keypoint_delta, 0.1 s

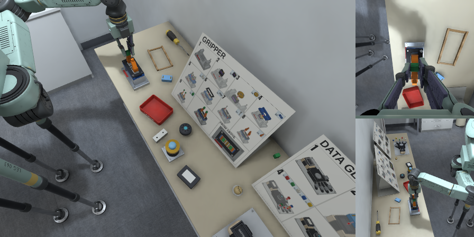R -213 638 691, 0 100 0, 86 0 52, 20. Base. Camera 784, 0 87 49, 100 0 0

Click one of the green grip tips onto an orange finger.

R500499500493500495507500504 B500500500
